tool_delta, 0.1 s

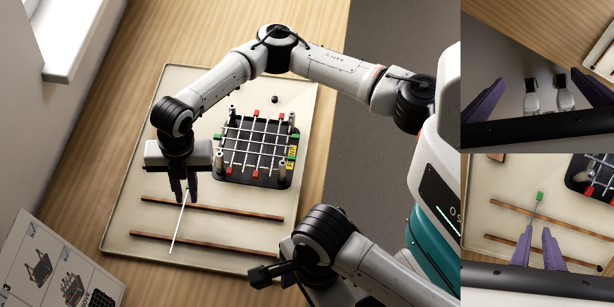R -138 1182 772, 1 100 0, 100 -1 -2, 20. L 86 997 419, 0 100 0, -44 0 90, 128. Camera 1260, -3 80 60, 100 4 0

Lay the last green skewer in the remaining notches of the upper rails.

R485484536502500518500 L500500500500500500500
